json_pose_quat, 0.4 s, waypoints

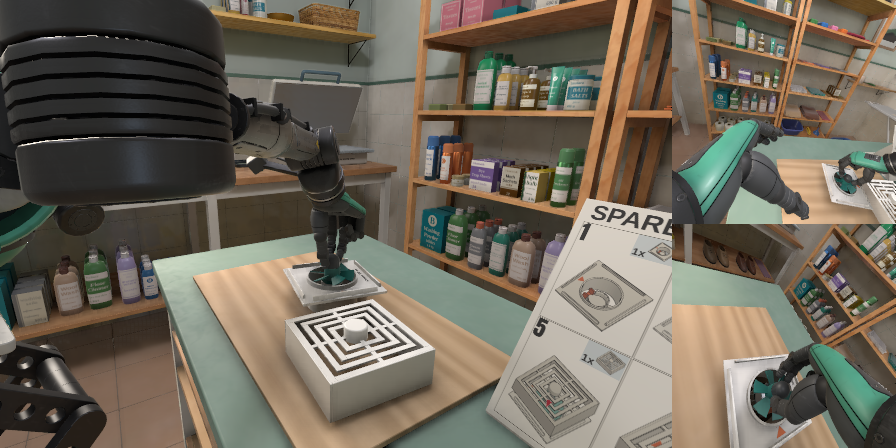R 481 -305 98, 0 0 -100, 95 32 0, 26, tips 16 25 124, 24 67 125, 6 66 125, -10 41 66, -21 40 59. L 491 7 299, -2 -78 -63, -99 11 -11, 96, tips 15 12 123, 21 -106 124, 4 -106 125, -13 -107 122, -28 -104 102. Camera 18 -710 338, 73 62 -28, 65 -76 1
{"right": {"position": [0.481, -0.305, 0.098], "rotation": [0.001, 0.584, 0.812, 0.001], "gripper": 0.026, "thumb": [0.016, 0.025, 0.124], "index": [0.024, 0.067, 0.125], "middle": [0.006, 0.066, 0.125], "ring": [-0.010, 0.041, 0.066], "little": [-0.021, 0.040, 0.059]}, "left": {"position": [0.491, 0.007, 0.299], "rotation": [0.286, 0.583, -0.689, 0.323], "gripper": 0.096, "thumb": [0.015, 0.012, 0.123], "index": [0.021, -0.106, 0.124], "middle": [0.004, -0.106, 0.125], "ring": [-0.013, -0.107, 0.122], "little": [-0.028, -0.104, 0.102]}}

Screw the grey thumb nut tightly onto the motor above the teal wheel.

{"right": {"position": [0.480, -0.306, 0.097], "rotation": [0.002, 0.316, 0.949, 0.000], "gripper": 0.019, "thumb": [0.015, 0.025, 0.124], "index": [0.024, 0.058, 0.125], "middle": [0.006, 0.062, 0.125], "little": [-0.022, 0.040, 0.058]}}
